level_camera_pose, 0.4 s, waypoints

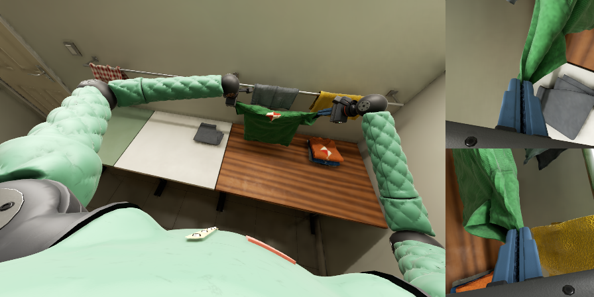R 509 518 602, -30 71 64, 18 -61 77, 2. L 64 518 708, 17 79 59, -19 61 -77, 2. Base. Camera 897, 0 81 59, 100 0 0
R627630401470571564518439577002 L516630427517579559481561423002 B500500500

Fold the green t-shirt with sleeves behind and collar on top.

R627640398470574560520443580003 L515639423516582555481557420000 B500500501
